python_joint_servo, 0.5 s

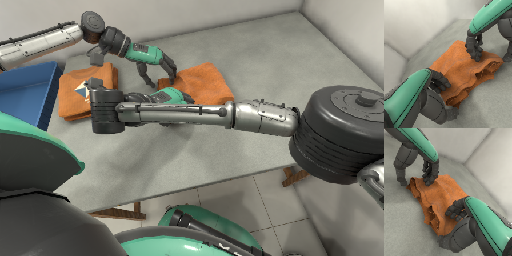R joints 84 -23 -96 84 34 -112 118, 384 220 828, 14 -1 -99, 94 -31 14, 48, tips 15 16 124, 21 78 125, 4 78 125, -13 79 122, -28 81 110. L joints 42 82 -42 101 122 -54 -60, 487 318 828, 2 -16 -99, -49 86 -14, 48, tips 15 -15 124, 21 -78 125, 4 -78 125, -13 -79 121, -27 -81 109. Torso joints 188. Base. Head 24 49. Camera 167 32 1217, 43 27 -86, 40 -91 -8
right.servo_j([1.467, -0.395, -1.677, 1.463, 0.589, -1.961, 2.068])
right.gripper.move(0.048)
right.move_thumb(0.015, 0.016, 0.124)
right.move_index(0.021, 0.078, 0.125)
right.move_middle(0.004, 0.078, 0.125)
right.move_ring(-0.013, 0.079, 0.122)
right.move_little(-0.028, 0.081, 0.110)
left.servo_j([0.738, 1.440, -0.726, 1.767, 2.132, -0.946, -1.043])
left.gripper.move(0.048)
left.move_thumb(0.015, -0.015, 0.124)
left.move_index(0.021, -0.078, 0.125)
left.move_middle(0.004, -0.078, 0.125)
left.move_ring(-0.013, -0.079, 0.121)
left.move_little(-0.027, -0.081, 0.109)
torso.move(0.188)
base.move(0.000, 0.000, 0.000)
head.move(0.422, 0.851)

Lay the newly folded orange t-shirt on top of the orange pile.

right.servo_j([1.435, -0.403, -1.672, 1.464, 0.557, -1.979, 2.063])
right.move_index(0.021, 0.078, 0.126)
left.servo_j([0.734, 1.429, -0.729, 1.760, 2.125, -0.942, -1.047])
left.move_thumb(0.015, -0.016, 0.125)
left.move_index(0.021, -0.079, 0.125)
left.move_little(-0.027, -0.080, 0.109)
head.move(0.421, 0.851)
